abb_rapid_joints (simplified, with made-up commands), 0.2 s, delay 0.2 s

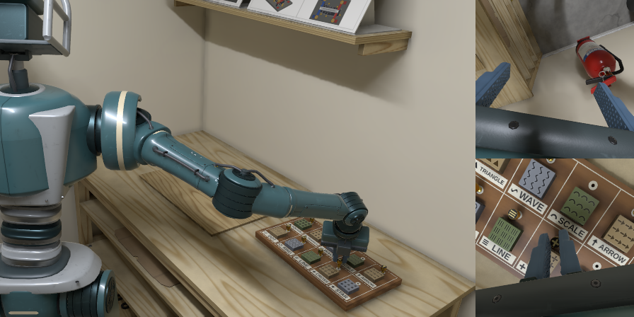R joints 102 135 -113 67 -71 60 -60, 26 -755 941, 39 -11 -92, -26 -97 0, 13. L joints 157 37 -113 101 -36 102 -121, 316 156 1373, 0 0 -100, 0 100 0, 110. Torso joints 490. Base. Camera -1032 -379 1688, 91 -8 -41, -7 -100 5
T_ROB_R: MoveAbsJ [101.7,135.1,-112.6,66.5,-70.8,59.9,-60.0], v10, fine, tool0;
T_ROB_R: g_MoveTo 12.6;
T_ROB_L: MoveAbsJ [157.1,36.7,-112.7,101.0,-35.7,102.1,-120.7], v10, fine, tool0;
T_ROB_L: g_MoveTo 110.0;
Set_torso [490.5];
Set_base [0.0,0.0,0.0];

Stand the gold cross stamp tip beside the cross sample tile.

T_ROB_R: MoveAbsJ [102.3,134.9,-113.4,65.9,-70.8,59.5,-60.5], v20, fine, tool0;
T_ROB_R: g_MoveTo 7.4;
Set_base [0.0,0.1,0.0];
